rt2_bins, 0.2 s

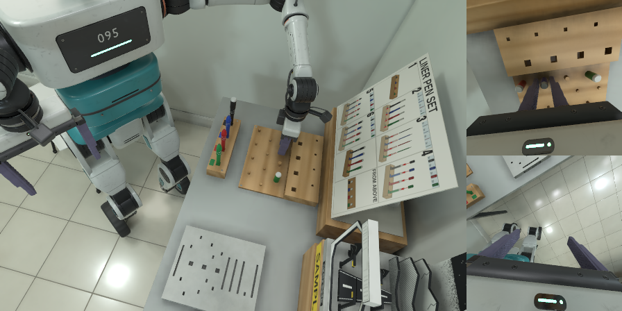R 297 -224 262, 0 0 -100, 0 -100 0, 128. L 465 349 28, 0 0 -100, 57 -82 0, 29. Base. Camera 747 -195 817, -38 41 -83, 66 75 7

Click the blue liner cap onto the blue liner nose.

0 128 128 128 128 128 128 0 128 128 128 128 128 128 255 128 128 128
